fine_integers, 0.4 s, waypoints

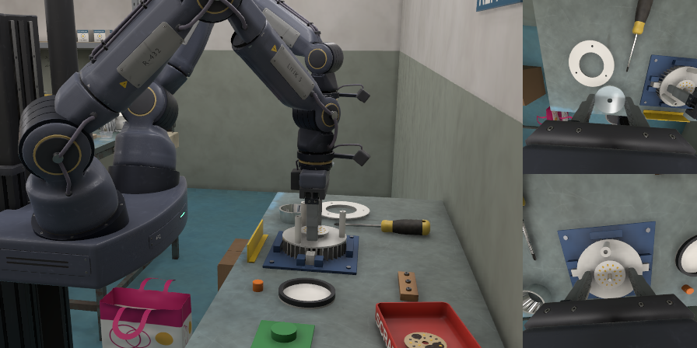R 458 21 52, 0 0 -100, -1 -100 0, 68. L 453 231 142, 0 0 -100, -1 -100 0, 55. Base. Camera 543 -1013 415, -17 95 -24, 98 18 0
45778,2124,5190,-31402,142,-70,6779,45347,23092,14219,31410,-143,-17,5480,0,0,0

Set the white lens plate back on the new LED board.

45616,1882,11093,-31400,141,-72,6779,45350,23078,14223,31411,-142,-16,4898,-2,-4,0
